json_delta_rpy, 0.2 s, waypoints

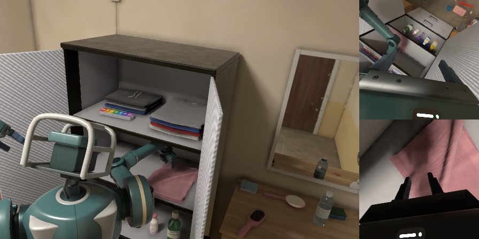R 531 -535 892, 26 -29 -92, -91 -40 -13, 44. L 363 187 1213, 11 -62 -78, 61 66 -44, 110. Camera -732 6 1799, 83 -38 -41, -38 -92 8

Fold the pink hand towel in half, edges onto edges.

{"right": {"position": {"x": 49.6, "y": 0.9, "z": 2.6}, "rotation": {"roll": -6.9, "pitch": 1.3, "yaw": 12.7}}, "left": {"position": {"x": -0.1, "y": 0.1, "z": 0.0}}}
